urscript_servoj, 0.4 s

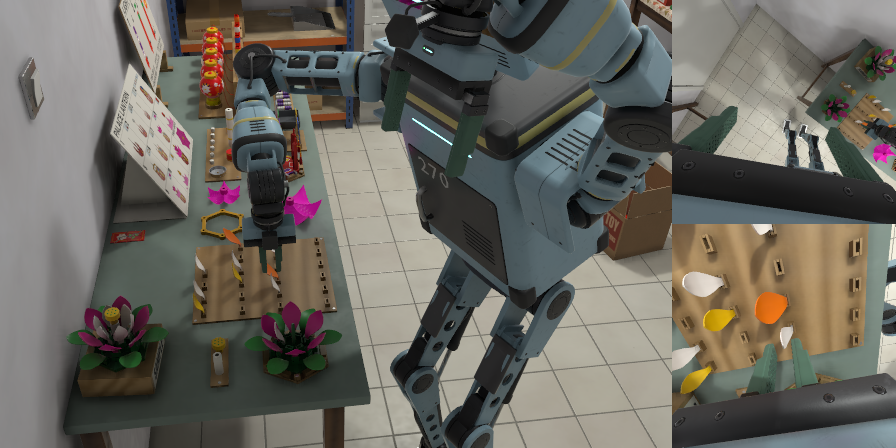R joints 106 53 -116 120 -106 66 4, 382 -245 87, 0 1 -100, -92 40 0, 20. L joints -6 147 60 62 127 -112 25, 445 318 688, 21 0 -98, 0 -100 0, 110. Torso joints 471. Base. Camera 898 867 1084, -42 -69 -59, -85 52 0
servoj([1.8460, 0.9212, -2.0246, 2.0913, -1.8470, 1.1586, 0.0760]) # right
rq_move(209) # right
servoj([-0.1129, 2.5639, 1.0392, 1.0863, 2.2234, -1.9630, 0.4291]) # left
rq_move(0) # left
set_torso([0.471])
set_base([0.000, 0.000, 0.0000])

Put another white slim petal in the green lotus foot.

servoj([1.8177, 0.9039, -2.0296, 2.0653, -1.8676, 1.1418, 0.0796]) # right
servoj([-0.1140, 2.5645, 1.0390, 1.0853, 2.2231, -1.9628, 0.4284]) # left
set_base([0.000, 0.000, 0.0001])
